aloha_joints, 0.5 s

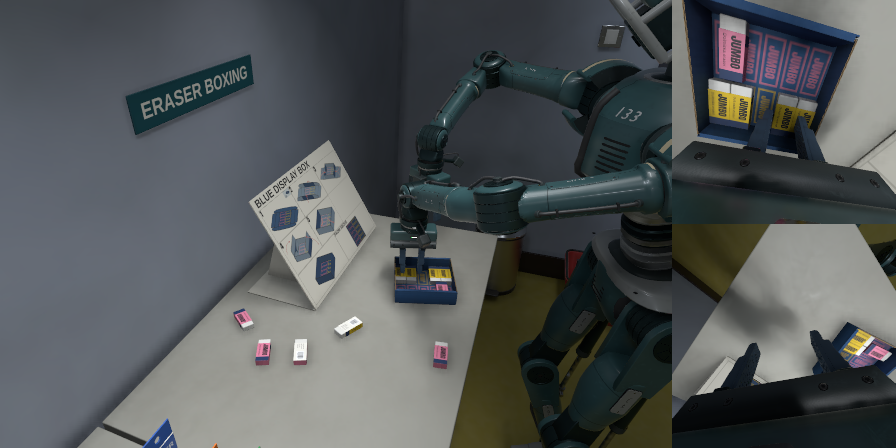R joints 98 46 -119 105 90 -66 18, 440 -217 111, 0 0 -100, -64 77 0, 71. L joints 77 -3 -106 60 86 -70 -23, 483 -53 31, 0 0 -100, 100 2 0, 32. Torso joints 484. Base. Camera 539 937 728, 12 -86 -50, -99 -12 -3
[1.339, -0.046, -1.851, 1.055, 1.494, -1.229, -0.401, 0.29, 1.715, 0.797, -2.086, 1.834, 1.564, -1.146, 0.318, 0.64, 0.484, 0.000, 0.000, 0.000]

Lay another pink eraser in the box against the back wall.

[1.441, 0.077, -1.835, 1.259, 1.527, -1.273, -0.043, 0.40, 1.715, 0.796, -2.085, 1.833, 1.565, -1.146, 0.318, 0.64, 0.484, 0.000, 0.000, 0.000]
